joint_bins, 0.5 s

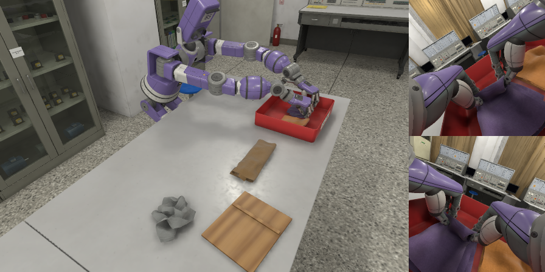R joints 117 1 -71 29 62 -35 27, 820 15 834, 25 30 -92, 95 10 29, 1, tips 16 35 125, 22 50 126, 4 51 125, -13 47 122. L joints 127 15 -105 40 88 -28 22, 823 96 832, 27 -13 -95, -94 20 -29, 0, tips 14 -36 125, 21 -51 126, 4 -51 127, -13 -47 122. Torso joints 262. Base. Camera 1012 -1228 1543, -45 68 -59, 85 53 -4

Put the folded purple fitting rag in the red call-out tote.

124 123 130 116 127 149 119 0 128 128 128 128 128 128 128 128 128 128 128 128 122 125 127 122 119 146 133 0 128 128 128 128 128 128 128 128 128 128 128 128 128 128 128 128
